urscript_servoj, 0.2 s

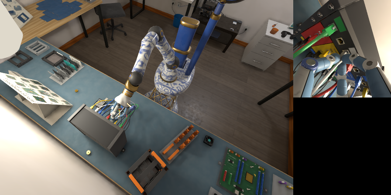R joints -125 -30 -122 94 -66 22 102, 711 -128 236, 81 -11 -57, 22 -85 47, 6, tips 0 -13 146, 8 4 145, -10 5 146. Torso joints 413. Base. Camera 920 126 953, -49 -18 -85, -44 89 7
servoj([-2.1877, -0.5321, -2.1210, 1.6341, -1.1577, 0.3893, 1.7736])
rq_move(244)
set_thumb([0.000, -0.013, 0.146])
set_index([0.008, 0.004, 0.145])
set_middle([-0.010, 0.005, 0.146])
set_torso([0.413])
set_base([0.000, 0.000, 0.0000])

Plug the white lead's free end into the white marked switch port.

servoj([-2.2141, -0.5585, -2.1335, 1.6021, -1.1696, 0.3981, 1.7711])
rq_move(255)
set_thumb([0.000, -0.006, 0.143])
set_index([0.002, 0.001, 0.142])
set_middle([-0.004, 0.001, 0.143])
